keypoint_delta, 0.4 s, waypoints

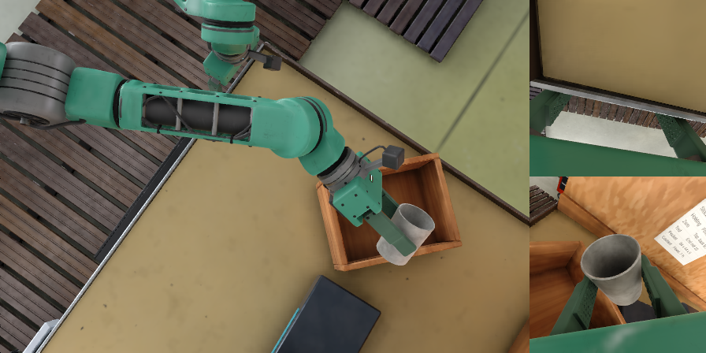R 229 853 34, 71 31 -63, -19 -78 -60, 54. L -46 1092 375, 0 100 0, -57 0 -82, 104. Camera 2065, 1 99 15, 100 -1 0

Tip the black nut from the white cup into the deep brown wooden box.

R499500499496496492506503507 L500500500
